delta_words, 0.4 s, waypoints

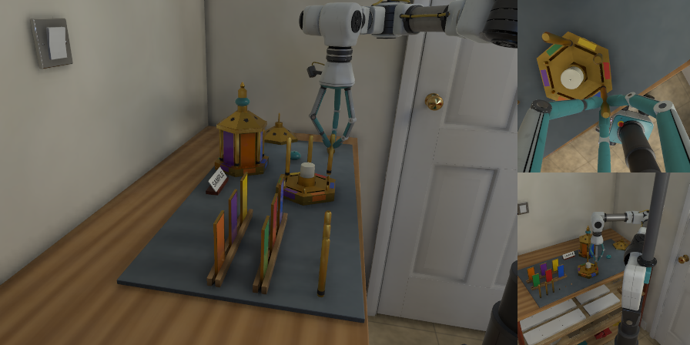R 192 302 934, 1 100 1, 98 -1 20, 7, tips 0 -8 199, 9 6 199, -9 6 199. Base. Camera 441, 1 38 92, 100 -2 0

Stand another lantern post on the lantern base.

R left 1 down 10 tipaway 1 tipright 1 close 7t500509497i486492494m514494495 B500500500
